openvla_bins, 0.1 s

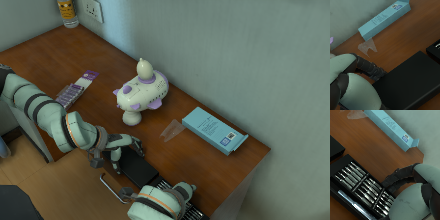R 26 225 694, -7 62 78, 69 -53 49, 55, tips 13 7 104, 20 75 105, 6 75 105. L -94 139 775, 20 79 58, -70 53 -48, 62, tips 12 -5 105, 17 -80 107, 4 -78 105. Base. Camera 678, -1 -68 -73

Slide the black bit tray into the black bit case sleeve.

126 127 128 128 128 128 128 128 128 128 128 128 128 128 128 128 128 128 128 128 128 128 146 128 128 128 128 128 128 128 128 128 128 128 128
